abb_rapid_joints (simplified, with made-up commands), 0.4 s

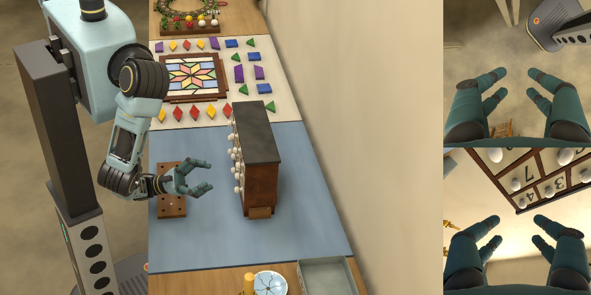R joints -25 2 -39 63 -125 -108 76, 242 -199 155, 70 -60 39, 39 78 50, 49, tips 18 -33 131, 19 32 132, -19 32 131, -19 -33 131. L joints 14 116 -100 132 5 -12 125, 86 421 138, 7 -8 -99, -72 -70 0, 30, tips 18 23 131, 19 -23 131, -19 -23 131, -19 23 131. Torso joints 897. Base. Camera -317 -1197 1215, 40 65 -64, 85 -53 0
T_ROB_R: MoveAbsJ [-24.5,1.8,-39.4,62.8,-124.8,-107.7,75.9], v10, fine, tool0;
T_ROB_R: g_MoveTo 49.0;
T_ROB_R: Set_thumb [18.3,-33.0,131.2];
T_ROB_R: Set_index [18.6,32.3,131.5];
T_ROB_R: Set_middle [-18.6,32.2,131.3];
T_ROB_R: Set_ring [-18.6,-32.8,131.1];
T_ROB_L: MoveAbsJ [13.9,115.9,-100.3,132.1,4.8,-12.4,125.3], v10, fine, tool0;
T_ROB_L: g_MoveTo 30.4;
T_ROB_L: Set_thumb [18.0,23.2,130.9];
T_ROB_L: Set_index [18.6,-23.4,131.1];
T_ROB_L: Set_middle [-18.6,-23.3,131.0];
T_ROB_L: Set_ring [-18.6,23.3,131.1];
Set_torso [897.0];
Set_base [0.0,0.0,0.0];

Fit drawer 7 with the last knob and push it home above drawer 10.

T_ROB_R: MoveAbsJ [-27.0,-0.5,-37.8,61.6,-128.1,-109.2,77.2], v60, fine, tool0;
T_ROB_R: g_MoveTo 49.3;
T_ROB_R: Set_thumb [18.3,-33.3,131.2];
T_ROB_R: Set_index [18.6,32.8,131.6];
T_ROB_R: Set_middle [-18.6,32.8,131.3];
T_ROB_R: Set_ring [-18.6,-33.3,131.1];
T_ROB_L: MoveAbsJ [14.0,115.9,-100.4,132.1,4.8,-12.5,125.3], v10, fine, tool0;
T_ROB_L: g_MoveTo 30.8;
T_ROB_L: Set_index [18.6,-23.8,130.7];
T_ROB_L: Set_middle [-18.6,-23.6,131.0];
T_ROB_L: Set_ring [-18.6,23.6,131.1];
Set_base [0.0,0.1,0.0];
